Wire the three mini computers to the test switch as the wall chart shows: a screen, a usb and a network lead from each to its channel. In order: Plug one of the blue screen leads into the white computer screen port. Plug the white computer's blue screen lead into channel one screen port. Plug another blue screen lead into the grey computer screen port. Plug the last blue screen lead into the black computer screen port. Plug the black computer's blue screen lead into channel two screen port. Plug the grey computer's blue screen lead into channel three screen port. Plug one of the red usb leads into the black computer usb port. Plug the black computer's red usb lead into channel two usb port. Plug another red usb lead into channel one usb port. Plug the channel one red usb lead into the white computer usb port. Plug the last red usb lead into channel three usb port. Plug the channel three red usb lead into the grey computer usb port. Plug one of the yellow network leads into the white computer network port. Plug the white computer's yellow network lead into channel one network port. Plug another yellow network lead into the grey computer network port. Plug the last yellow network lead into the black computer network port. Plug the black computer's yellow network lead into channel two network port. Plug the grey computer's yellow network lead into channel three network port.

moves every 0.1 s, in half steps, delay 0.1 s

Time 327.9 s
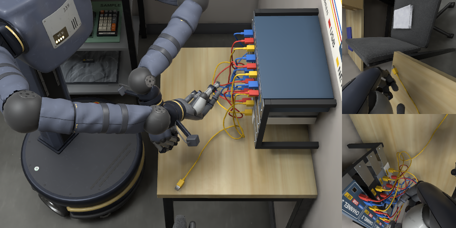C557 R522787450563482576513598513016t515526624i515570625m506544574r490540566l479539559e412743409 L494828442559579516517469593015t517474606i517432608m506456574r490459566l478461559e508774527

R492502434492468487500t500504499i500496499m501500500r500500499l500499500 L504508476486468510500e490510483
R492500434490470486500t501510498i501490498m500500498r500500498l500500498 L504508476486468510500
R492500437490470483500t500494502i499505502m500500501r500500501l500500501e526534508 L504508473485468511500
R491502438488472482500t499494501 L504508473485468511500
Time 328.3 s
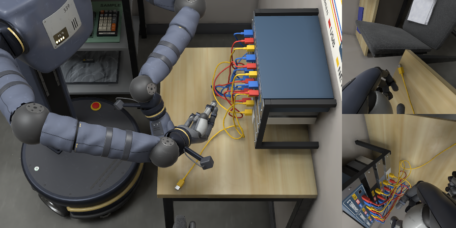C557 R519787436542482589522597509007t516531624i516564625m506544573r490540565l479539559e415751408 L495831436547586520495479598015t517474606i517432608m506456574r490459566l478461559e506777523

R493500439485474480500 L504508476485468511500
R493500439483476479500m500500501 L503510478485470511500
R494498445485480480500 L505506479486472510500
R494500452485482483500 L504506481489476509500
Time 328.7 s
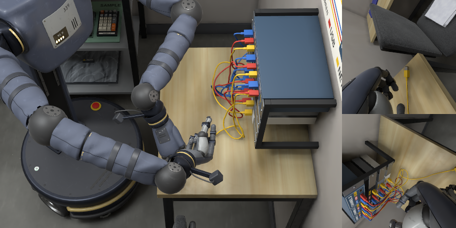C557 R517787425526488596533594503014t515526624i515567626m506544574r490540566l479539560e423759413 L495832432537591521477487597015t517474606i517432608m506456574r490459566l478461559e503781520

R494498459487486484500 L504506483490478508500
R495498472491490489500e562552559 L502506482487476508500
R498498489495496494500e545538548 L504508481487474508500
Re518516520 L503506488493482507500
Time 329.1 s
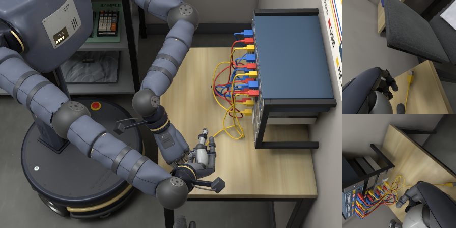C557 R516788419518494598541591499014t515526624i515568626m506544574r490540566l479539560e434768423 L496834428527595518461493592015t517474606i517432608m506456574r490459566l478461559e501784518

R499498502501500498500 L501500496496492502500
hold
hold
R498504503e470470465 L502502497499496502500
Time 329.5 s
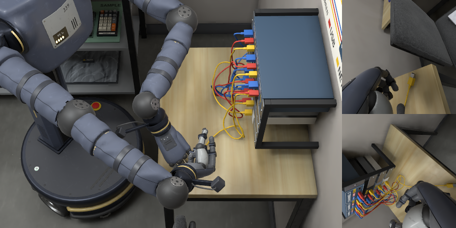C557 R516788420517493598541591499014t515526624i515568626m506544574r490540566l479539560e434769423 L496834427525595518457495590015t517474606i517432608m506456574r490459566l478461559e500784517

R489506512e432446432 L503504492495490504500
R479506517 L500508486492482509500
R477502523 L501512481488474511500
R486504517 L505514479485468511500
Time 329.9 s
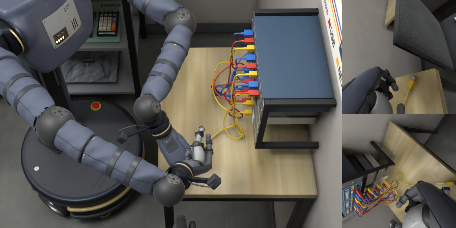C557 R512789423517493598542591500014t515526624i515568626m506544574r490540566l479539560e421759411 L496836424518597515446497584015t517474606i517432608m506456574r490459566l478461559e498787516

R496502509 L506514480485468511500
L505514479485468511500e486504485
L504514476485468511500e486492481
L503514478485468511500e487494484
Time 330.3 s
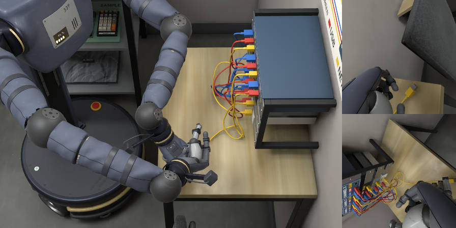C557 R512789424518493598541591499014t515526624i515568626m506544574r490540566l479539560e420758410 L496840418505600506426500567015t517474606i517432608m506456574r490459566l478461559e495788512

L504516481485470511500
L502528487490478508500
L503542492495488504500
L499544497
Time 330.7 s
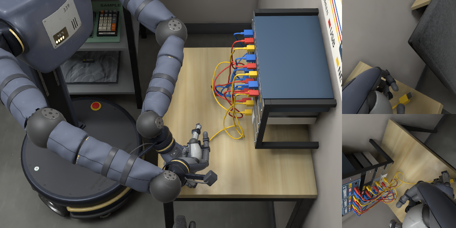C557 R512789424518493598541591499014t515526624i515568626m506544574r490540566l479539560e420758410 L497847415499600500417499556015t517474606i517432608m506456574r490459566l478461559e491791510

L500534500t500499500i500502500
L500518500t501495500i501505500
hold
Li501505500
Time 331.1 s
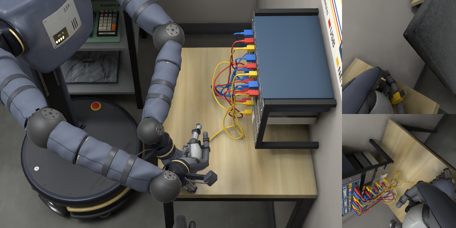C557 R512789424518493598541591499014t515526624i515568626m506544574r490540566l479539560e420758410 L497850415499600500417500556010t517471606i518435608m506456574r490459566l478461559e490793510

Li500505500
L500500500501500498500t500499500i500505500
Lt500498500i500505500
Lt500497500i501505500
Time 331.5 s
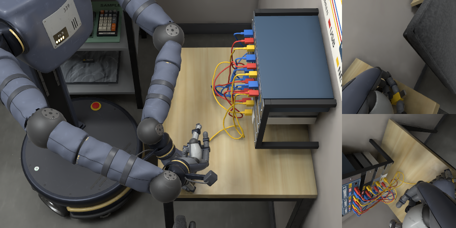C557 R512789424518493598541591499014t515526624i515568626m506544574r490540566l479539560e420758410 L497850415500600500417500556005t518468606i518441608m506456574r490459566l478461559e490793509

Li500501500
L497500501503500499500t501497499i501504498r500500499
Lt501493496i502508495m500500497r500500497l501500498
L500490500503504499500t501488493i502513492
L501474498506512499500m500500497r500500497l501499497
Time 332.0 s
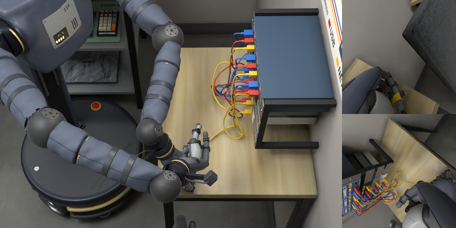C557 R512789424518493598541591499014t515526624i515568626m506544574r490540566l479539560e420758410 L496850415500600502417499556003t518467606i519441608m506456573r490459564l479461558e490793509

L501462503509520497500t501487494i503514493m500500497r500500497
L499462509512528496500m500500497l501500498
L501470516514530497500i503514492m500500497r500500497l500500498
L503482521517532497500t501487493m500500497l500500498
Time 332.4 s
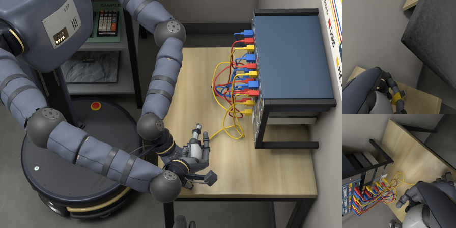C557 R512789424518493598541591499014t515526624i515568626m506544574r490540566l479539560e420758410 L497843417503600509428497569003t518467607i518442609m506456569r490459561l479460555e493788510

L501488523518534495500e518480512
L500490524518534495500m500500497r500499497l500499498e518480512
L502492526517532497500e517486514
L500492524518532498500m500500497l500499498e514486512
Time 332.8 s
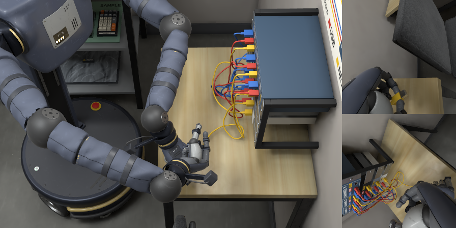C557 R512789424518493598541591499014t515526624i515568626m506544574r490540566l479539560e420758410 L497840422510598520447489584003t518467607i518442609m506456565r490459558l478459553e497785513

L500490524517532497500
L500490524517534497500m500499498r500499499l500499499
L502490526518534495500
L500492524518532495500
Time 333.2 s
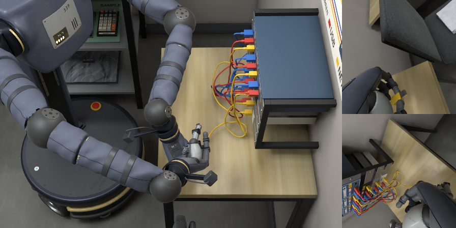C557 R512789424518493598541591499014t515526624i515568626m506544574r490540566l479539560e420758410 L498838428519594528468479592004t518467607i518442609m506456563r490458557l478458551e499782515

L500492524517532497500
L500492524517532497500
L500490524518532495500
L499492526518534495500
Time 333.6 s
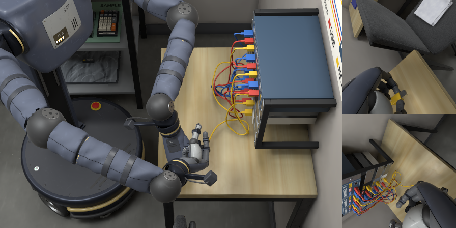C557 R512789424518493598541591499014t515526624i515568626m506544574r490540566l479539560e420758410 L498836434531588535493466594004t518467607i518442609m506455563r490458556l478458551e501780517

L499492526517534497500
L501492527517532497500
R499504504496496502500 L501490527518532495500
R499510509491492506500 L499490526518532495500
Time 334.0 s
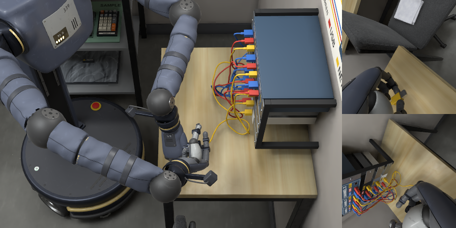C557 R512789424517494598541591499014t515526624i515568626m506544574r490540566l479539560e420758410 L499834440543583536514454588004t518467607i518442609m506455563r490458556l478458551e503778519

R498520518486484510500 L499492526517532497500e507484507
R495528525480478511500 L501492527518532498500e505482503
R495532533478476511500 L501492527519532496500
R495532533479476510500e531512529 L501492527518534495500
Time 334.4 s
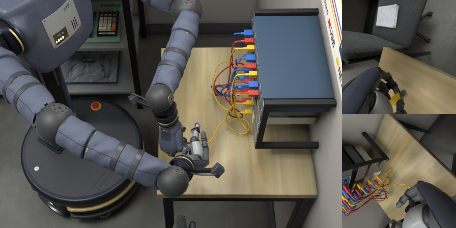C557 R510794428505506600535593493014t515526624i515568626m506544574r490540566l479539560e427758416 L499832445552577536531444577004t518467607i518442609m506455563r490458556l478458551e504774521

R493534532481476506500 L499492526517534497500
R491536530484478501500 L499490526517532497500
R493536532486478495500e508508506 L501490527518532495500
R492536533488478492500 L500492529518532495500
